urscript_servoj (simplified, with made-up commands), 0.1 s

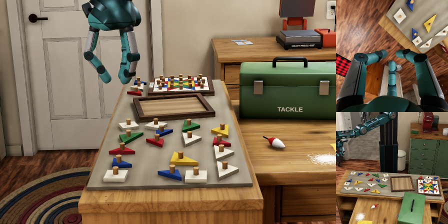R joints 60 69 30 -38 -115 -73, 305 -517 1167, 0 0 -100, 100 2 0, 25, tips 0 -22 152, 17 10 152, -17 10 152. Torso joints 845. Base. Camera 217 -1584 1407, 16 94 -29, 98 -18 -3
servoj([1.0469, 1.2085, 0.5150, -0.6707, -2.0094, -1.2656])
rq_move(212)
set_thumb([0.000, -0.022, 0.152])
set_index([0.017, 0.010, 0.152])
set_middle([-0.017, 0.010, 0.152])
set_torso([0.845])
set_base([0.000, 0.000, 0.0000])

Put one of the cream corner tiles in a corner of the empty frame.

servoj([1.0482, 1.2153, 0.4979, -0.6667, -2.0010, -1.2599])
rq_move(208)
set_thumb([0.000, -0.022, 0.153])
set_index([0.019, 0.010, 0.153])
set_middle([-0.019, 0.010, 0.153])
set_base([0.000, 0.000, -0.0891])
